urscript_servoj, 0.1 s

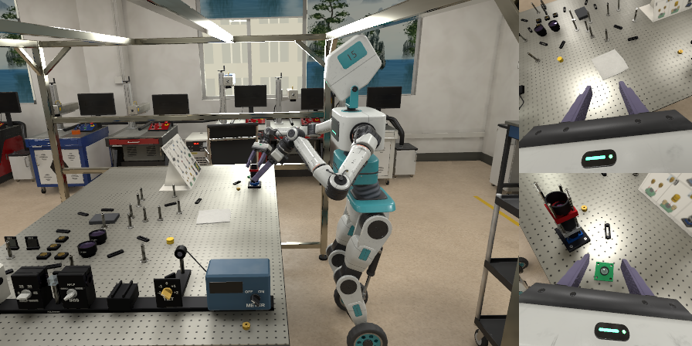R joints 47 60 -39 52 -75 71 -72, 576 -482 76, 43 48 -76, 74 -67 -1, 76. L joints 46 49 -31 127 -130 91 37, 524 216 233, 65 -17 -74, -25 -97 0, 65. Torso joints 375. Base. Camera 478 1824 741, 2 -96 -29, -100 -2 -2
servoj([0.8245, 1.0445, -0.6865, 0.9016, -1.3023, 1.2446, -1.2539]) # right
rq_move(104) # right
servoj([0.7955, 0.8577, -0.5427, 2.2175, -2.2648, 1.5809, 0.6440]) # left
rq_move(126) # left
set_torso([0.375])
set_base([0.000, 0.000, 0.0000])

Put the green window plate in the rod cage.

servoj([0.8199, 1.0068, -0.6921, 0.8320, -1.3095, 1.2318, -1.3177]) # right
